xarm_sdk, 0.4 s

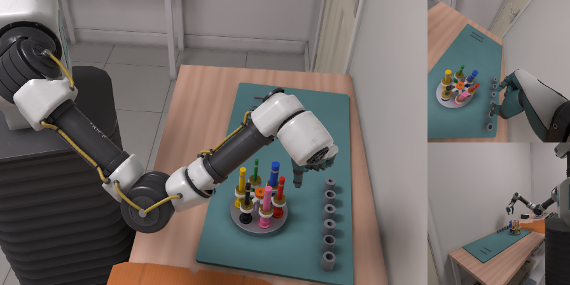R 528 -351 228, 0 0 -100, 64 77 0, 20, tips 15 23 124, 15 71 126, 7 43 74, -10 40 66, -21 39 59. Base. Camera 191 -969 970, 16 70 -69, 97 -23 0
arm.set_servo_cartesian([528.3, -351.1, 227.7, -179.9, 0.1, 140.4])
arm.set_gripper_position(174)
arm.move_thumb(15.4, 22.6, 124.4)
arm.move_index(15.0, 71.3, 125.8)
arm.move_middle(6.6, 43.1, 74.0)
arm.move_ring(-9.6, 40.0, 66.0)
arm.move_little(-21.2, 38.7, 59.1)
base.move(0.0, 0.0, 0.0)

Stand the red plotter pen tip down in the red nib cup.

arm.set_servo_cartesian([529.1, -349.9, 226.6, -179.9, 0.1, 140.4])
arm.set_gripper_position(175)
arm.move_thumb(15.3, 22.7, 124.4)
arm.move_index(15.0, 71.1, 125.1)
arm.move_middle(6.6, 43.3, 73.7)
arm.move_little(-20.6, 38.8, 59.1)
